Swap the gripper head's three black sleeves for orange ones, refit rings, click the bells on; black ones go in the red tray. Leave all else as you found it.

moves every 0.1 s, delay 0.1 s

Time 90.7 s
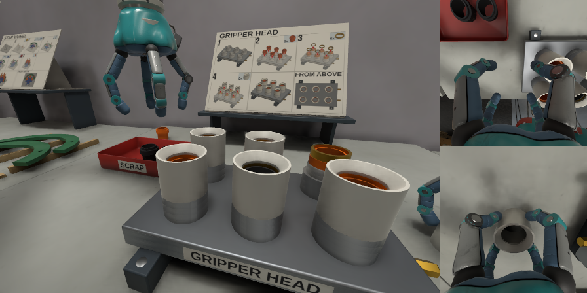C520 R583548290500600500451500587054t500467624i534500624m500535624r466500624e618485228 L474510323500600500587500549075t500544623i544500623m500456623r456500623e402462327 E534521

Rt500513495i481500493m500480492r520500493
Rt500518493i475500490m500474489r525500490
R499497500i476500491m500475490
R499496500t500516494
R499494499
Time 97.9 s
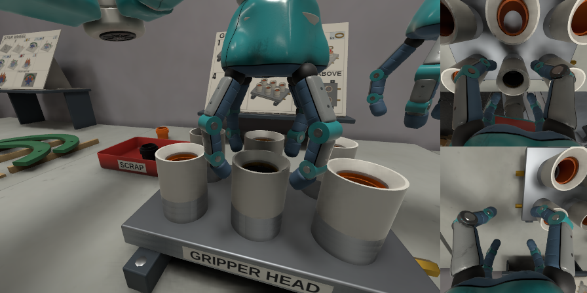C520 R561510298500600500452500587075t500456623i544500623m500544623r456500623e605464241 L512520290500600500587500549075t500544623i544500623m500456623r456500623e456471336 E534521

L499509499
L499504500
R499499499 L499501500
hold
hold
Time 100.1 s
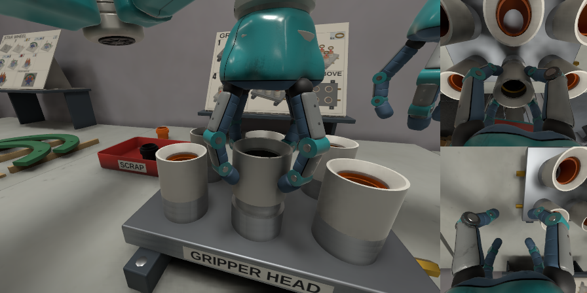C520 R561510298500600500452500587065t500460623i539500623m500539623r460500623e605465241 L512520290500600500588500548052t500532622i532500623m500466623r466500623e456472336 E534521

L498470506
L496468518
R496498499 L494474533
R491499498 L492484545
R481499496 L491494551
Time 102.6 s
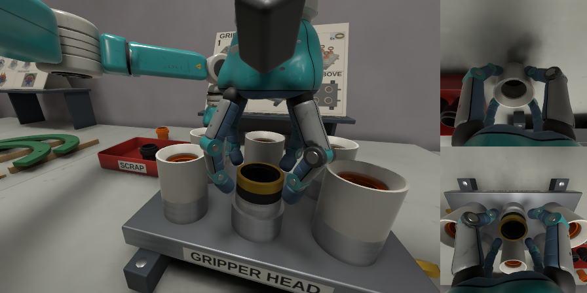C520 R512523290500600500451500587065t500460623i539500623m500539623r460500623e577469257 L500548366499600500588500548052t500532622i531500623m500467623r466500623e434486336 E534521

Li479499492m498525490r525499490
Li479499492m498525491r525499491
Rt500509500i491500500m500492500r508500500 Lt500492498i489499497m499513497r513499497
Rt500512500i488500500m500488500r512500500 Lt500499500i499500500m500501500r501500500
Rt500512500i488500500m500488500r512500500 Lt500502500i501500500m500499500r499500500
Rt500513500i487500500m500488500r512500500 Lt500503500i503500500m500498500r498500500
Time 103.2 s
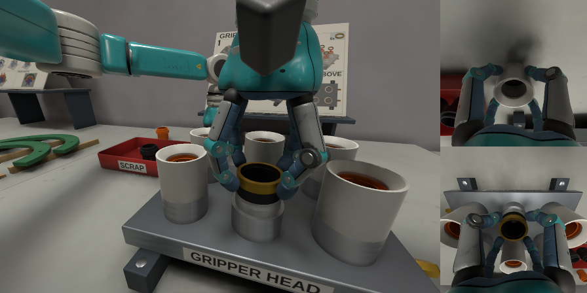C520 R512523290500600500451500587049t500469623i531500623m500532623r468500623e577469257 L500548366500600500588500548054t500533623i532500623m500465623r465500623e434486336 E534521

Rt500502500i498500500m500496500r504500500 Lt500503500i504500500m500497500r497500500
Rt500507497i490500496m500489496r510500497 Lt500508500i509500500m500492500r493500500
Rt500514493i480500491m500480491r519500492 Lt500509500i510500500m500491500r491500500
Rt500519491i475500487m500475487r525500488 Lr494500500
Rt500518492i476500489m500476489 Lt500504500
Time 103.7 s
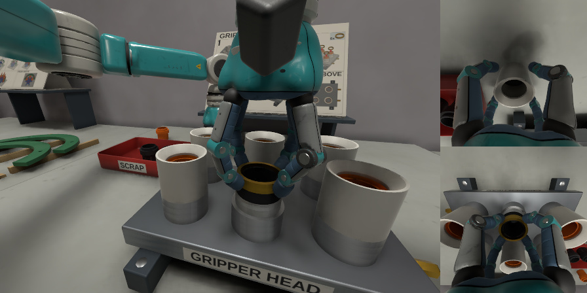C520 R512523290500600500451500587043t500472623i528500623m500529623r471500623e577469257 L500548366499600500588500548071t500542623i541500623m500458624r457500624e434486336 E534521

hold
R499497499t500516493i478500490 L499497500
R499495499 L499495500
R500490499 L500491499
R500486499 L500486499
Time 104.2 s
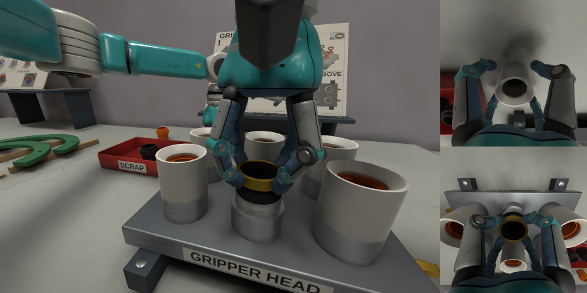C520 R512522290500600500451500587043t500473623i527500623m500529623r471500623e576469257 L500547366499600500588501548076t500544623i544500623m500455623r456500623e434486336 E534521

R507482497 L500480499
R519478494 L499473499
R533478491 L500464497
R544482487 L501454494
R550487486 L502450486
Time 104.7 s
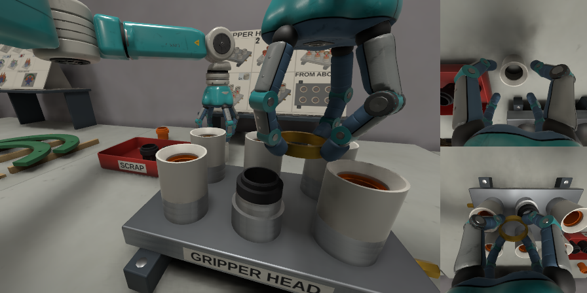C520 R523512287500600500451500587043t500473623i527500623m500529623r471500623e584465254 L500533366500600500588500548076t500544623i544500623m500455623r456500623e434480337 E534521

R552491486 L502452476
R552493485 L504461465
R552495485e539499468 L506472455
R549496486e534499468 L507482449
R544498488e528500470 L507491447
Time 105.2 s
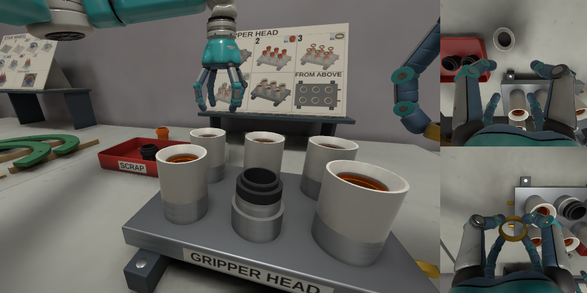C520 R552509279500600500452500587043t500473623i527500623m500529623r471500623e608465239 L503513348500600501587500548076t500544623i544500623m500455623r456500623e432470337 E534521

R534501491i478501490m499475489e521504476 L507498445
R522503494e513504484 L508500444e512497501
R511502496i478501490m499476489 L508500445
Ri478501490m499476489 L508500446
Ri478501490m499476489r525501488 L508502445
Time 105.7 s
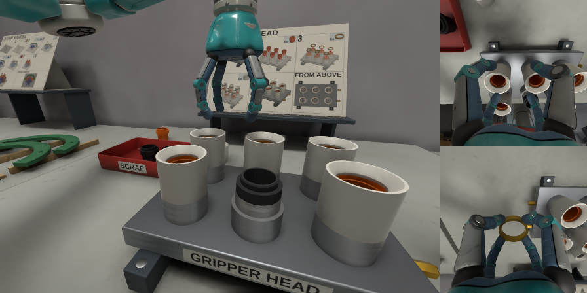C520 R566511276500600500451500587043t500473623i527500623m500529623r471500623e618466227 L507512318500600501587500548076t500544623i544500623m500455623r456500623e437468337 E534521

Ri478501491m499475489r525501489 L508502445
Ri478501491m498475489r525501489 L507504449
Ri478501491m498475489r524501489 L507508456
Ri478501491m498475489r525501489 L505513470
Ri478501491m498475489r525501489 L502519486
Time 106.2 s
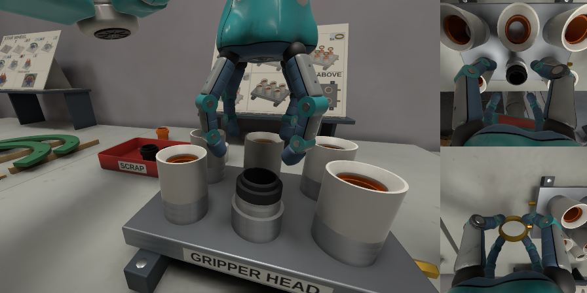C520 R565511276500600500451500587043t500473623i527500623m500529623r471500623e618466227 L511516292500600500588500548076t500544623i544500623m500455623r456500623e453469336 E534521

Ri478501491m498475489r525501489 L500521496
Ri478501491m498475489r525501489 L499518499
Ri478501491m498475489r525501489 L499511500500500500500
Ri478501491m498475489r525501489 L500506500
Ri478501491m498475489r525501489 L500502500
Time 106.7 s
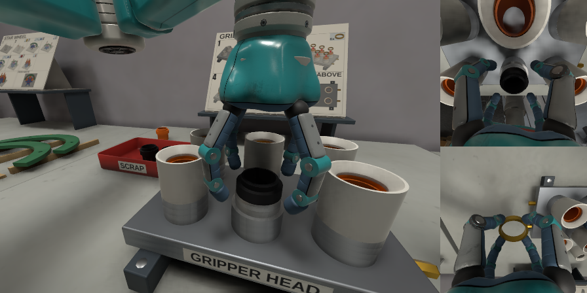C520 R565511276500600500451500587043t500473623i527500623m500529623r471500623e618466227 L512526290500600500587500548076t500544623i544500623m500455623r456500623e456476336 E534521

Ri478502491m498475489r525502489
Ri478502491m498475489r525502489
Ri478502491m498475489r525502489 L499498499
Ri478502491m498475489r525502489
Ri478502491m498475489r525502489
Ri478502491m498475489r525502489
Ri478502491m498475489r525502489 Lt500492501i492500501m500508500r508500500
Ri478502491m497475489r525502489 Lt500488501i488500501m500512500r512500500
Ri478502491m497475489r525502489 Lt500488500i488500500m500512500r512500500
Rt500515494i478502491m497475489r525502489 Lt500487500i487500500m500512500r513500500
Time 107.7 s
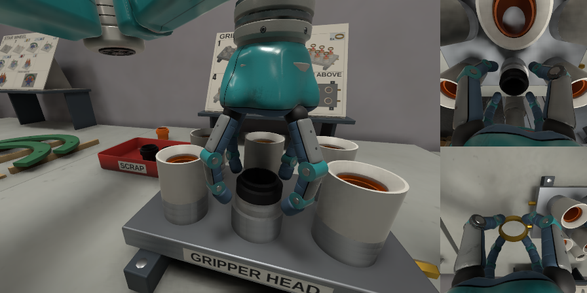C520 R565511276500600500451500587043t500473623i527500623m500529623r471500623e618466227 L512526290500600500587500548064t500538624i539500624m500460624r461500624e456476336 E534521

Ri478502491m497475489r525502489 Lt500486500i487500500m500513500r513500500
Ri478502491m497475489r525502489 Lt500491500i488500500m500513500r512500500
Ri478502491m497475489r525502489 Lt500495497i492500496m500509496r509500496
Ri478502491m497475489r525502489 Lt500489493i483500491m500519491r519500491
Ri478502490m497475488r525502488 Lt500483490i476500487m500526486r526500486
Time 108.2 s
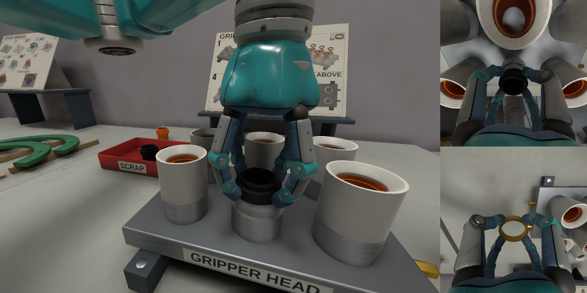C520 R565511276500600500451500587043t500473623i527500623m500529623r471500623e618466227 L512526290500600500587500548045t500528625i528500625m500470625r470500625e456476336 E534521

Ri478502490m497475488r525502488 Lt500484492i477500489m500525488r525500488
Ri478503491m497475489r525502489 Lt500485494i478500491
Ri478503491m497475489r524502489 L499496499i479500491m500524489
Ri478503491m497475489r525502489 L499491499
Ri478503491m497475489r525503489 L499486499
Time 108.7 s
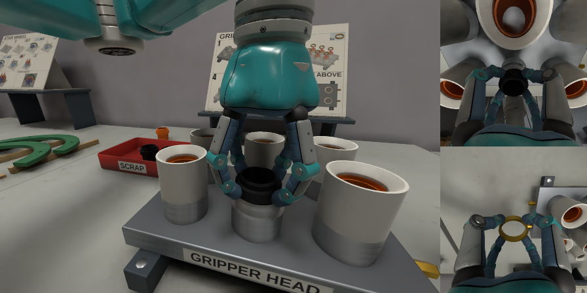C520 R565511276500600500452500587043t500473623i527500623m500529623r471500623e618466227 L512526290500600500588500548043t500527622i527500622m500470623r471500623e456476336 E534521

Ri478503491m497475489r525503488 L499482499
Ri478503491m497475489r525503489 L499477499
Ri478503491m497475489r525503489 L498470501
Ri478503491m497475489r525503489 L495463504
Ri478503491m497475489r525503489 L488462510
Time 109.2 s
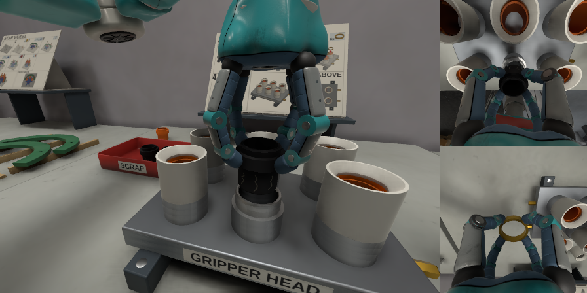C520 R565511276500600500452500587043t500473623i527500623m500529623r471500623e618466227 L511515290500600500587500549043t500527622i527500622m500470623r471500623e455470336 E534521

Ri478503491m497475489r525503489 L478467520
Ri478503491m497475489r525503488 L470477528
Ri479503491m497475489r525503488 L465490533
Ri479503491m497475489r525503488 L465499535
Ri479503491m497475489r525503489 L465505535
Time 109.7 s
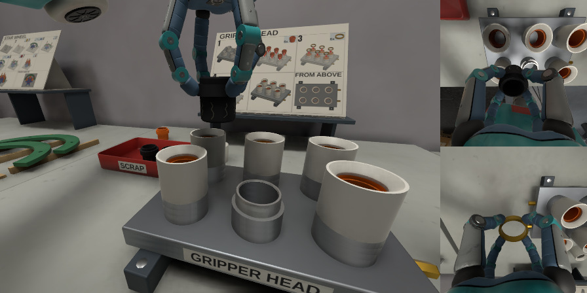C520 R565511276500600500451500587043t500473623i527500623m500529623r471500623e618466227 L499502303500600500587500549043t500527622i527500622m500470623r471500623e436463336 E534521

Ri479503491m497475489r525503489 L464508535501499500500
Ri479503491m497475489r525503489 L464509535i479499491m499524489
Ri479503491m497475489r525503489 L464509535i479499491m499524489
Ri479503491m497475489r525503489 L465510535i479499491m499524489r525499488e458495480
Ri479503491m497475489r525503489 L465510535i479499491m498524489r525499488
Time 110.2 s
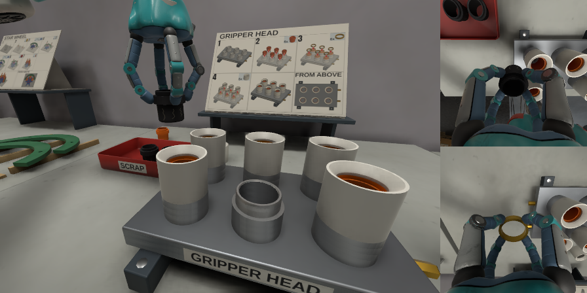C520 R565511276500600500451500587043t500473623i527500623m500529623r471500623e618466227 L480507323500600500587500549043t500527622i527500622m500471623r471500623e408465330 E534521

Ri479503491m497475489r525503489 L464509535i479499491m498524489
Ri479503491m496475489r525503489 L465508535i479499491m498524489r524499489
Ri479503491m496475489r525503489 L465509535i479499491m498524489r525499489
Ri479503491m496475489r525503489 L465510535i479499491m498524490r525499489
Ri479503491m496475488r525503488 L465510535500499500500i479499491m498524489r525499488
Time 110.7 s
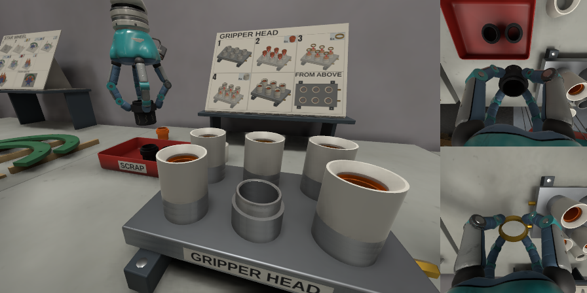C520 R565510276500600500452500587043t500473623i527500623m500529623r471500623e618466227 L460513342500600500587500549043t500527622i527500622m500471623r471500623e391461319 E534521

Ri479503491m496475488r525503488 L465513534i479499491m498524489r525499488
Ri479503491m496475488r525503488 L466516533i479499491m498524490r525499489
Ri479503491m496475488r525503488 L471519529501500500500i479499491m498524489r525499489
Ri479503491m496475489r525503489 L477523523i479499491m498524489r525499489
Ri479503491m496475489r525503489 L485521515i479499491m498524489r525499489
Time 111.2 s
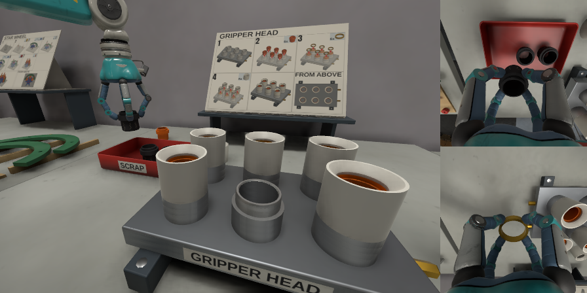C520 R565510276500600500451500587043t500473623i527500623m500529623r471500622e618466227 L442522361500600500587500550043t500527622i527500622m500471623r471500623e386461315 E534521

Ri479503491m496475489r525503489 L492515507i479499491m498524489r525499489
Ri479503492m496475489r525503489 L497508502i479499491m498524489r525499489
Ri479503492m496475489r525503489 L500502500i479499491m497524489r525499489
Ri479504492m496475489r525503489 Li479499491m497524489r525499489
Rt500514494i479504491m496475489r525503488 Li479499491m497524489r525499489
